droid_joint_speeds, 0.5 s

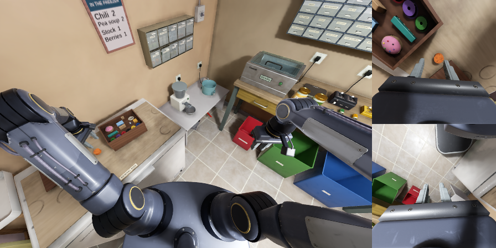R joints -11 -11 -12 121 -24 70 7, 291 -290 263, 0 0 -100, 0 100 0, 27. L joints 27 29 -26 88 0 51 41, 369 544 109, 0 -3 -100, -100 1 0, 49. Torso joints 581. Base. Head 2 53. Camera 45 3 737, 60 2 -80, 4 -100 0

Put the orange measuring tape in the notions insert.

[0.00, 0.00, 0.00, 0.00, 0.00, 0.00, 0.00, 0.75, 0.18, 0.16, 0.05, 0.04, 0.03, -0.26, -0.24, 0.55, 0.000, 0.000, 0.000, 0.000, 0.00, 0.00]
